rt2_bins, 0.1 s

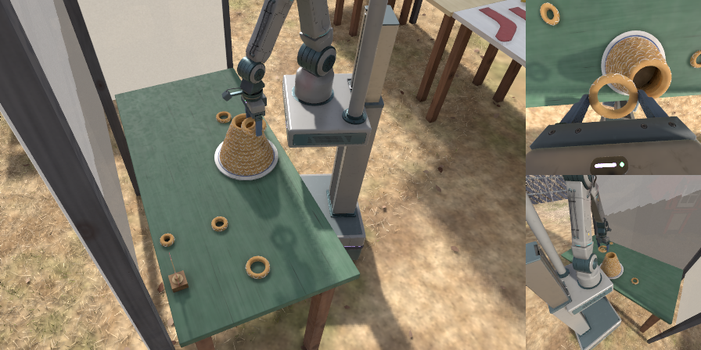R 295 212 243, -1 0 -100, 34 -94 -1, 88. Base. Camera 293 1309 1207, -2 -66 -75, -100 3 0

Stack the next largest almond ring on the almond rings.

0 135 114 126 128 128 128 56 128 128 128
